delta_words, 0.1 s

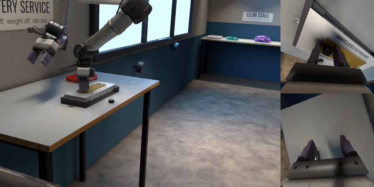R -443 250 1332, -32 76 -56, -87 0 49, 70. L -247 378 1381, 0 100 0, -3 0 100, 40. Base. Camera 442, 1 27 96, 100 -5 0

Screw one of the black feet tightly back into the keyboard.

R right 0 L right 0 tipaway 0 open 4 B500500500
